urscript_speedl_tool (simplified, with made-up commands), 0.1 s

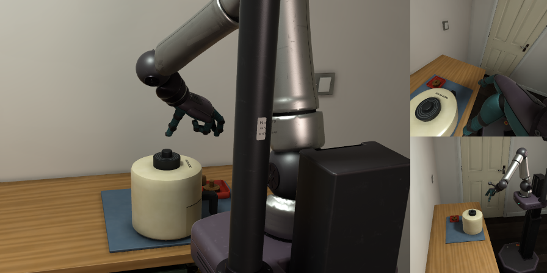R -19 426 1242, -11 91 40, 97 0 26, 96, tips 16 -12 123, 24 104 125, 7 106 125, -10 41 66, -21 39 60. Base. Camera 778, 1 33 94, 100 -3 0

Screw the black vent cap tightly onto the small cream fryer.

halt
